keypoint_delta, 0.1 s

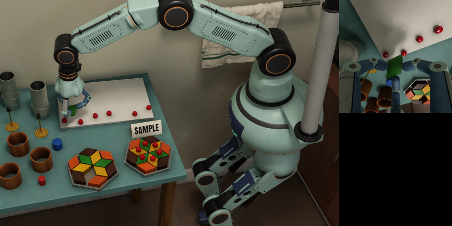R -242 1166 1168, -1 100 0, 77 1 -64, 31, tips 0 -26 133, 20 12 132, -19 12 132. Base. Camera 1248, 5 70 71, 100 -8 0

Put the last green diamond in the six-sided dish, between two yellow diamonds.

R519500452509500488490500513t500504498i497497498m503497498 B500500500
